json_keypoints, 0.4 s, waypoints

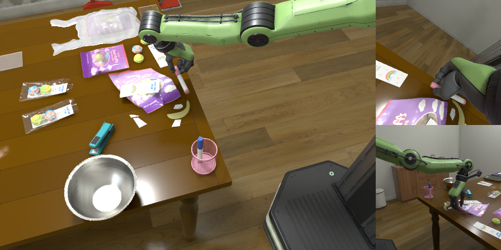R 512 -490 65, 17 -6 -98, -99 -4 -16, 10, tips 15 35 124, 24 60 125, 6 60 125, -10 42 56. Camera 694 285 844, -16 -57 -81, -96 28 -1
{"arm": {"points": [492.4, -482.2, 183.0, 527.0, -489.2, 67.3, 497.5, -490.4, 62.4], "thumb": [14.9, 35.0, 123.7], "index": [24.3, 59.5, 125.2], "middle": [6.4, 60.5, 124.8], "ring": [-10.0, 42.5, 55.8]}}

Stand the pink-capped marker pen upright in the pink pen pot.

{"arm": {"points": [510.8, -451.1, 198.3, 568.2, -459.8, 92.8, 550.7, -466.6, 85.7], "thumb": [17.0, 53.8, 116.9], "index": [21.6, 49.6, 121.5], "middle": [5.4, 51.5, 120.3], "ring": [-9.9, 42.6, 55.8]}}
